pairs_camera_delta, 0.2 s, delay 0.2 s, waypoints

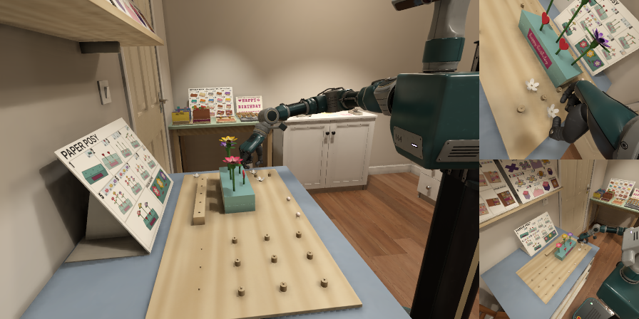R 52 36 1052, 4 95 32, -79 22 -57, 18, tips 17 23 106, 17 70 108, 6 43 75, -10 40 66, -21 39 59. Base. Camera 404, -3 -95 -32

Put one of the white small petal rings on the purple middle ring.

position x=+1 y=+16 z=+8 rotation rx=+0.1 ry=-0.6 rz=-0.2 grip=+1 thumb thumb_x=+0 thumb_y=+0 thumb_z=+0 index index_x=+0 index_y=+0 index_z=+0 middle middle_x=+0 middle_y=+0 middle_z=-1 ring ring_x=+0 ring_y=+0 ring_z=+0 little little_x=-1 little_y=+0 little_z=-1 | base forward=+0 left=+0 turn_left=+0.0
